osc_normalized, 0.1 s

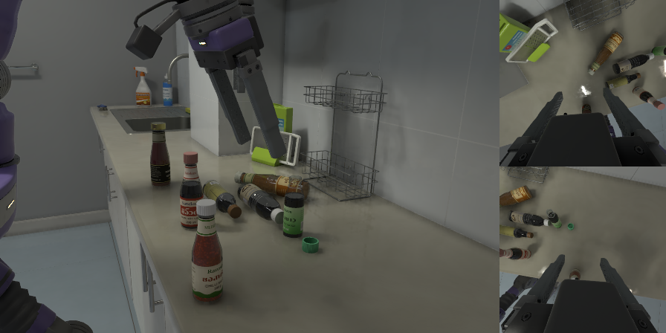R 443 -226 206, 37 14 -92, 36 -93 0, 70. L 476 243 234, 0 0 -100, 0 -100 0, 80. Camera 364 -688 303, 14 95 -27, 99 -15 1

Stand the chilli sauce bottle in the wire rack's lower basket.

[-0.086, -0.038, -0.048, 0.033, -0.060, 0.071, -0.62, 0.000, 0.000, 0.000, 0.000, 0.000, 0.000, -1.00]
